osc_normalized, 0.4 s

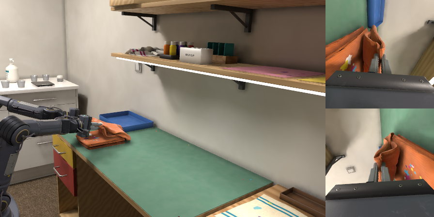R 607 -66 120, 96 20 -20, -20 0 -98, 7. L 608 64 120, 96 -21 -20, 21 0 98, 7. Base. Camera -38 -1498 615, 58 78 -24, 80 -59 4

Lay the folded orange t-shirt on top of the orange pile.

[-0.045, 0.002, -0.046, 0.000, 0.000, 0.000, 0.89, -0.044, 0.003, -0.037, 0.000, 0.000, 0.000, 0.91, 0.000, 0.000, 0.000]
